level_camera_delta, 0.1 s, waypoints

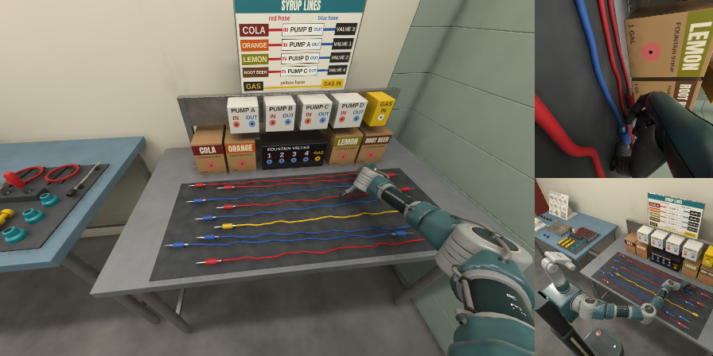R 443 563 613, 70 70 17, -13 -11 99, 16, tips 17 25 106, 17 69 107, 6 43 74, -10 40 66, -21 39 60. Base. Head -6 41. Camera 567, 0 66 75, 100 0 0

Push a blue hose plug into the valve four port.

R500499500499500500501t500500500i500500500m500500501r500500500l500499500 B500500500 E500504
